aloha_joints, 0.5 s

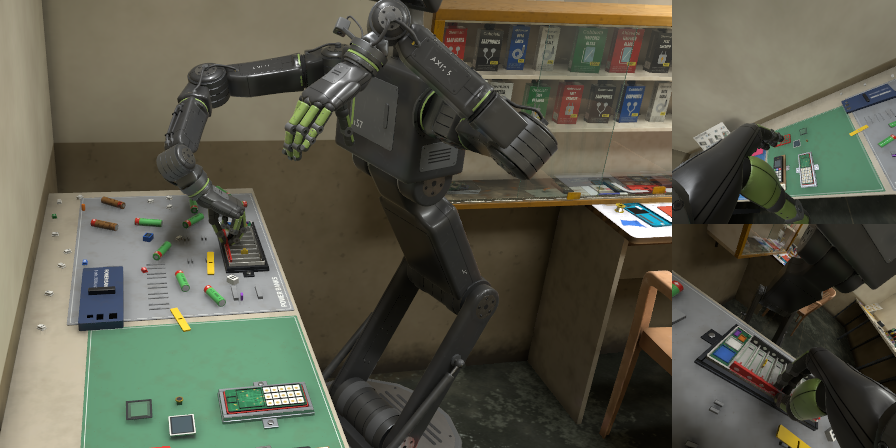R joints 80 29 -102 82 121 -84 -112, 394 -114 34, -3 2 -100, -92 38 3, 0, tips 14 40 124, 23 52 125, 6 53 125, -10 43 55, -22 42 51. L joints 112 65 -70 108 86 -98 41, 446 312 411, 0 0 -100, -100 0 0, 96, tips 15 12 123, 21 -106 124, 4 -106 125, -13 -107 122, -28 -104 102. Torso joints 469. Base. Camera 1131 1315 840, -53 -73 -43, -83 56 7
[1.951, 1.142, -1.220, 1.877, 1.499, -1.706, 0.712, 1.00, 0.015, 0.012, 0.123, 0.021, -0.106, 0.124, 0.004, -0.106, 0.125, -0.013, -0.107, 0.122, -0.028, -0.104, 0.102, 1.390, 0.514, -1.779, 1.425, 2.112, -1.463, -1.953, 0.00, 0.014, 0.040, 0.124, 0.023, 0.052, 0.125, 0.006, 0.053, 0.125, -0.010, 0.043, 0.055, -0.022, 0.042, 0.051, 0.469, 0.000, 0.000, 0.000]

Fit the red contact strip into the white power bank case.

[1.950, 1.143, -1.220, 1.879, 1.499, -1.705, 0.713, 1.00, 0.015, 0.012, 0.123, 0.021, -0.106, 0.124, 0.004, -0.106, 0.125, -0.013, -0.107, 0.122, -0.028, -0.104, 0.102, 1.400, 0.505, -1.800, 1.415, 2.127, -1.452, -1.963, 0.00, 0.018, 0.060, 0.116, 0.021, 0.040, 0.120, 0.005, 0.044, 0.120, -0.010, 0.043, 0.055, -0.021, 0.041, 0.051, 0.470, 0.000, 0.000, 0.000]
